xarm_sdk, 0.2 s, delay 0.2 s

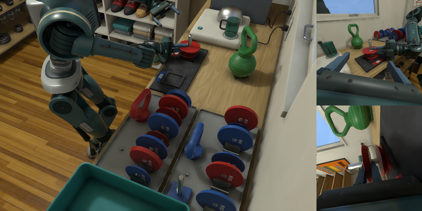R 575 70 910, 100 0 -5, -5 -1 -100, 14. L 534 269 973, 34 -94 -9, -89 -29 -35, 110. Base. Camera 214 -1071 1712, 13 68 -72, 98 -19 0
right.set_servo_cartesian([575.4, 69.9, 909.9, -92.8, -0.3, -90.2])
right.set_gripper_position(108)
left.set_servo_cartesian([533.9, 268.9, 972.9, -105.1, -68.8, -146.0])
left.set_gripper_position(850)
base.move(0.0, 0.0, 0.0)

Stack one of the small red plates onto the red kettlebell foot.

right.set_servo_cartesian([574.5, 69.2, 911.7, -92.3, -0.4, -90.2])
right.set_gripper_position(278)
left.set_servo_cartesian([533.4, 268.7, 973.2, -105.1, -68.8, -146.0])
